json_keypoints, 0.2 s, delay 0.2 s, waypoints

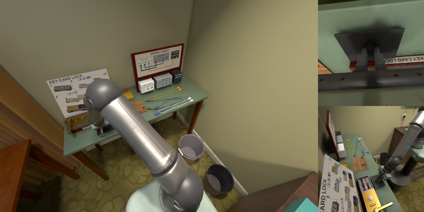R 623 224 812, 42 0 -91, 0 100 0, 12. Camera 4 113 1531, 62 -32 -72, -47 -88 0
{"arm": {"points": [572.0, 224.9, 920.7, 622.7, 208.3, 811.9, 622.8, 240.6, 811.9]}}

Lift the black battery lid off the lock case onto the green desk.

{"arm": {"points": [572.6, 224.9, 913.6, 623.1, 200.0, 804.9, 623.8, 248.4, 804.9]}}
